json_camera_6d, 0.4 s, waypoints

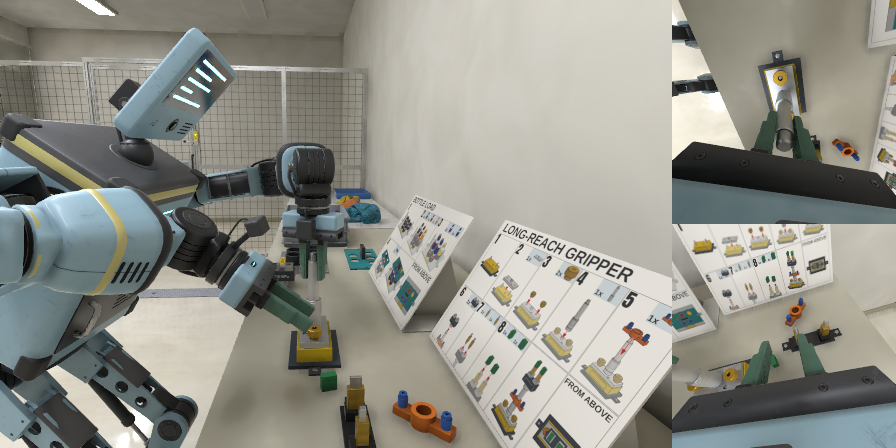R -48 139 565, 82 56 12, 0 20 -98, 36. L -45 97 740, -1 98 19, 94 7 -33, 21. Base. Camera 407, 1 -98 -20
{"right": {"position": [-0.048, 0.139, 0.565], "rotation": [0.577, -0.800, -0.166, 0.002, 0.204, -0.979], "gripper": 0.036}, "left": {"position": [-0.045, 0.097, 0.740], "rotation": [0.337, -0.179, 0.924, 0.942, 0.072, -0.329], "gripper": 0.021}, "base": [0.000, 0.000, 0.000]}

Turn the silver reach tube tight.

{"right": {"position": [-0.048, 0.138, 0.566], "rotation": [0.577, -0.800, -0.166, 0.002, 0.204, -0.979], "gripper": 0.036}, "left": {"position": [-0.044, 0.096, 0.741], "rotation": [0.935, -0.068, 0.349, 0.356, 0.181, -0.917], "gripper": 0.000}, "base": [0.000, 0.000, 0.000]}
